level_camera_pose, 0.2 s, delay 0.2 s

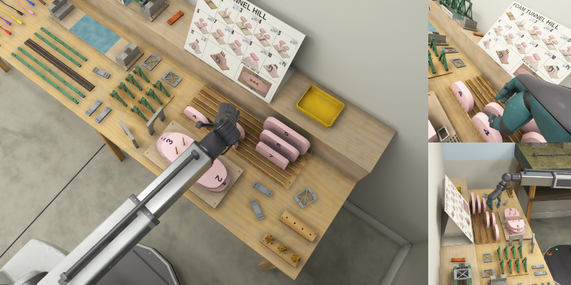R 22 1234 563, -16 98 9, 26 -4 96, 34, tips 15 23 122, 21 72 123, 4 72 122, -12 73 119, -27 75 108. Base. Camera 1386, 0 93 36, 100 0 0
R505809391484598509526496596034t500500500i500500500m500500500r500500500l500500500 B500500500

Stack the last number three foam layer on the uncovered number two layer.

R518813394468587537561489579034t500500499m500501500
